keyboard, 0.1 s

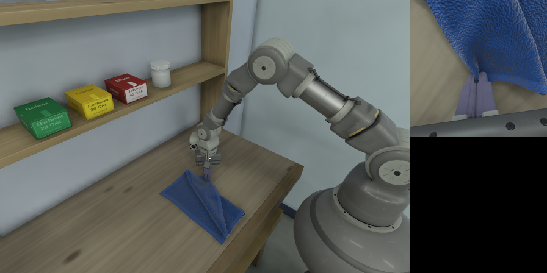R 23 688 703, 0 100 0, -99 0 -13, 4. Camera 703, 1 58 82, 100 -2 0

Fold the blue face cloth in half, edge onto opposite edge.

> a9 r15 s3 q3 x2
